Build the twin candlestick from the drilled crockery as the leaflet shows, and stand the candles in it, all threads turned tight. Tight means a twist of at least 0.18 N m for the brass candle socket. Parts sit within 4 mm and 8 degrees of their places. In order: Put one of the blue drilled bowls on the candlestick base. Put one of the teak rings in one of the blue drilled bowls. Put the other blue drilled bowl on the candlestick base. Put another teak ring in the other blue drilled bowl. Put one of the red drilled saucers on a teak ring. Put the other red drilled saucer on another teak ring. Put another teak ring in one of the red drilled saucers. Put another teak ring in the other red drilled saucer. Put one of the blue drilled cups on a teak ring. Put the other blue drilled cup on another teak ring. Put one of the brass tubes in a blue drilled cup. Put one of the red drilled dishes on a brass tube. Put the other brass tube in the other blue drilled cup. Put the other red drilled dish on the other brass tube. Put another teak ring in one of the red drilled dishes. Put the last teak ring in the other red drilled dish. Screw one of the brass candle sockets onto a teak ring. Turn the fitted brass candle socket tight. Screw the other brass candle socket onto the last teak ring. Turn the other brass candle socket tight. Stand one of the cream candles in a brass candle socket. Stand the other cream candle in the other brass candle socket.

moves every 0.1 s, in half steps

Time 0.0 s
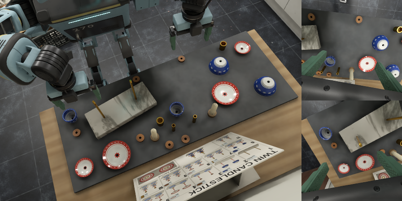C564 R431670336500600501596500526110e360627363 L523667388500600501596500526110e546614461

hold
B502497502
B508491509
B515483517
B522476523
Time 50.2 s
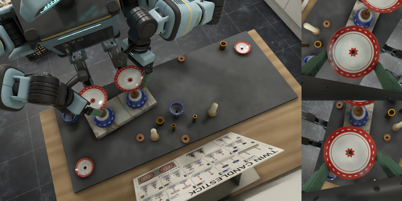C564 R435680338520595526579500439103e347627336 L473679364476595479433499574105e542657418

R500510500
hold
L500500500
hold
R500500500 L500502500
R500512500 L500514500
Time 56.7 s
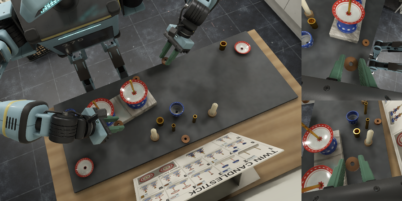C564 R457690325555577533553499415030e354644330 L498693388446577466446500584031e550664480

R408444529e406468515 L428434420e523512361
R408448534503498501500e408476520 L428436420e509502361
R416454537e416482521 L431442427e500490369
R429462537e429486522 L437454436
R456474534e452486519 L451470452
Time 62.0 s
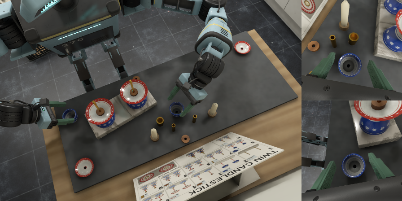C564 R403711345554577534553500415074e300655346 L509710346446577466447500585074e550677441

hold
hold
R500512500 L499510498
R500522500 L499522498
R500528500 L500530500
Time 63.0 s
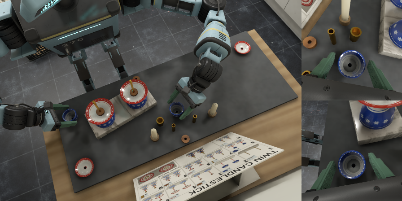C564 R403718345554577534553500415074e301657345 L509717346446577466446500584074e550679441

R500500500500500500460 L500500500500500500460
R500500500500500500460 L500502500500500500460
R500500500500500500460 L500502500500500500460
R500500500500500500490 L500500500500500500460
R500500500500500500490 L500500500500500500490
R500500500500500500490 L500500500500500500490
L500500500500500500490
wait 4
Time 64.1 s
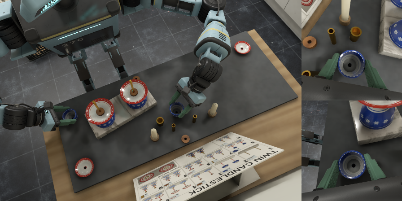C564 R403718345554577534553500415056e301657345 L509717346446577465446500584056e550679441

R500486500 L500486500
R502468499 L499468503
R510442493 L490446511
R520418485e515462495 L479430522
R533400477 L469418533e508468518
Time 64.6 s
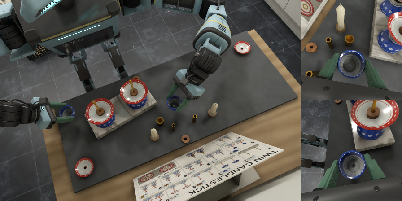C564 R406704343554577534553500415056e302653345 L506705349446577465446500584056e551676442

R544392470 L458412544e508464523
R551388467 L454410549e507464525
R554394468 L448416551
R558404473 L445416550501502502500
R557418482 L443418549
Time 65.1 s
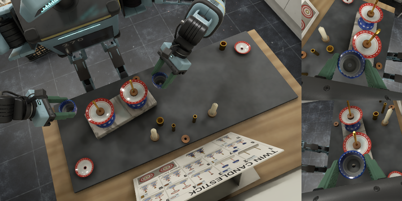C564 R420676335554577534553500415056e316639340 L493682362446577466447500585056e552667447

R550442494499500498500 L444424542
R538468503 L444436533
R521486504 L451456517
L462474503
L480490498
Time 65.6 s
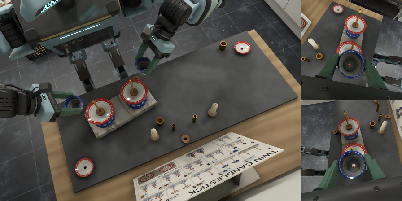C564 R427669335554577534553500415056e324635338 L480669368446577466447500585056e551662442

hold
hold
hold
hold
R515502509
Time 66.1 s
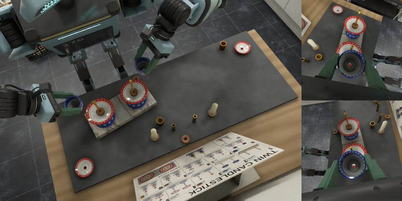C564 R427670335554577534553500415056e324635338 L480669368446577466447500585056e551662442

R530502520 L497500499
R542500527 L485500491
R547500528e535484496 L470500480498500501500
R539500524e531484497 L457500471e490488456
R530500518e523490499 L452498469
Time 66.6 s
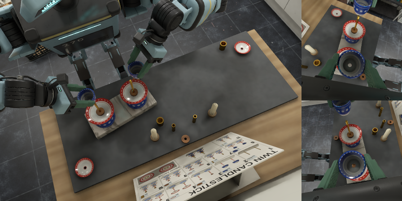C564 R438670342554577534553500415056e332632337 L473669363445577466447500585056e550661436

R516506511e512500497 L458498473
R506512504e503506497 L468500481
R500518500e495506498 L484504489
R498522501e497508497 L497508497
R500514500e499506498
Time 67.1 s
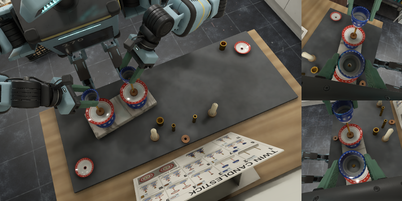C564 R439674343554577534553500415056e333633336 L468671360445576466447500585056e547660428

Re500500500 L500502500
L500500500
hold
hold
L500502500
L498504501
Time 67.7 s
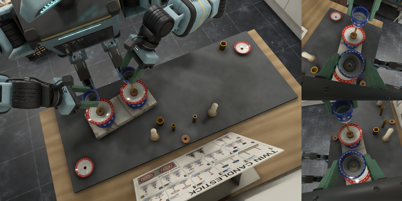C564 R439674342554577534553500415056e333633336 L468671360445576466447500585056e547660428

L498506501
L500508500
L500512500
L500514500
hold
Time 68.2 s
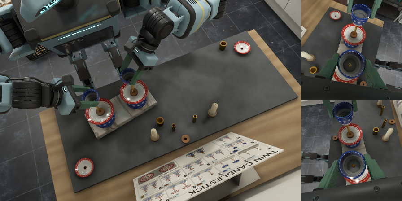C564 R439674342554577534553500415056e333633336 L467674360445576466447500585056e548661429

hold
L501500502
hold
R500504500 L500502500
R500518500 L500518500
R500538500 L500538500
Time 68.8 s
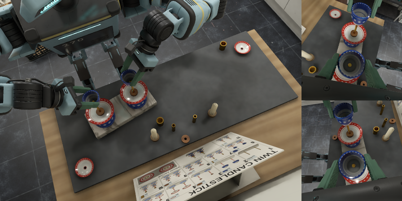C564 R439677342554577534553500415056e333633336 L468677360445576466447500585056e548662429

R500560500 L500560500
R500576500 L500574500
R500568500e502526490 L500568500
R500552500e502514495 L500552500
R498532501 L501530502
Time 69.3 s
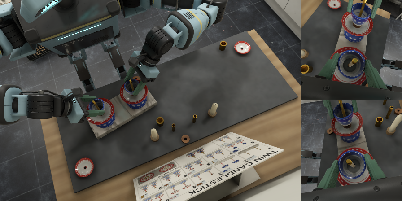C564 R439693343554577534553500415056e333640333 L468693360445576466447500585056e549670432

R497516499500500500512 L500516500500500500512
R499506498 L500508500
hold
hold
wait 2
R484488487 L517490510
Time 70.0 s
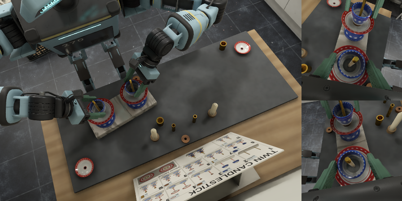C564 R439694342554577534553500415068e333641333 L468694360445576466447500585068e549671433

R465480469 L539484520
R446486441 L570496522e515490565
R437502414500500500520 L595512513502500499464
R444522396 L609526490507500491500
R458542389e502534490 L611532469514500481500
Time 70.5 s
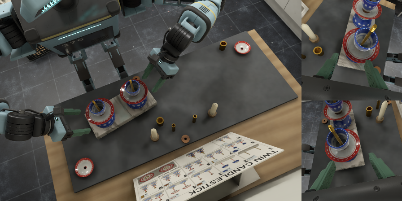C564 R426693325555576534553499415083e324647334 L487695363447578467447500585053e552670447

R473560387e525538483 L607534451517500473500
R485568391e541538480 L604530439520500470500
R495570404 L599526433521500467500
R502566420 L595522428519498468500
R505556446 L585520430517498469500
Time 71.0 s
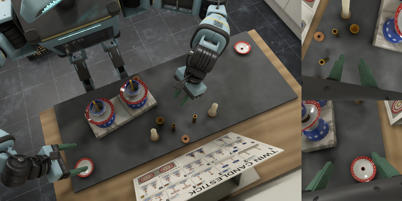C564 R422710298555576535554500416088e334657329 L515702347469593481447499585032e548669430

R504544470 L572522436516500471500
R503524488 L549522452513500479500
L529524472509500485500
L514516487502500490500
R500498500501500502500
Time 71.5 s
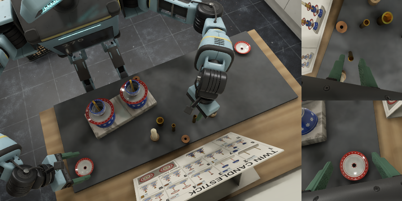C564 R423717294555576534553500415088e338661328 L527708336485598491447499585032e542667417

R500500500
hold
hold
hold
R500510500 L499512498
R500522500 L499524498
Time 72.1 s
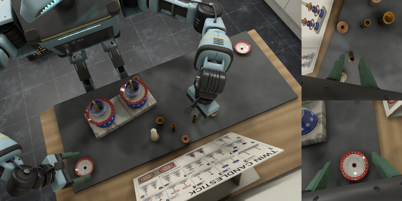C564 R423717294554577535553500415088e339662328 L527709336486598490447500585032e542668417

R502528499 L500530500e502504504
R502528499 L500526500
R500520500 L500518500
R500512500 L498514501
R499504498
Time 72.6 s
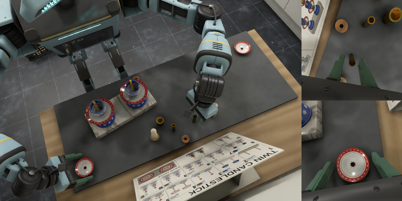C564 R423723294554577535553501415088e340664328 L527715336485598491447500585032e542669418

L500502500
hold
R501500502500500500460 L500500500500500500468
R501500502500500500460
R500502500500500500460
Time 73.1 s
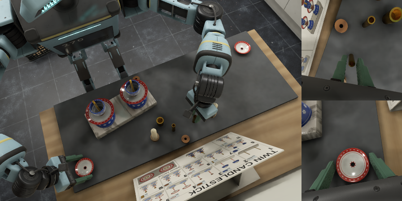C564 R423723294554577535553500415069e340665328 L527715336486598491447500585015e542669418

R499502498500500500460
R500502500500500500490
R500502500500500500490
R500500500500500500490
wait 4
L500490500
L500478500
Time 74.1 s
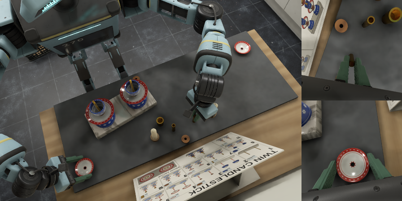C564 R423723294554577535553500415068e339665328 L527714336485598491447500585013e542669418

L500462500
L496450502
L481440511
L462434523
L442430536
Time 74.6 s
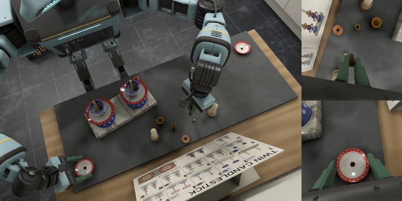C564 R423723294554577535553500415068e340665328 L522699340486599490447501585013e543664418

L426432545
L419434548
L417436549
L413438551
L412440549e491464493
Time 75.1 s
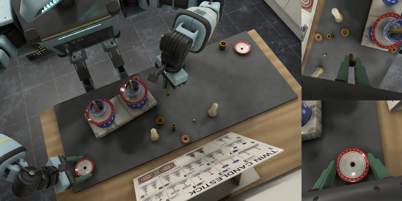C564 R423723294554577535553500415068e340665328 L499682353486599490447501585013e543657420

L410442548
L410444544
L414448537
L420458531
L437472516
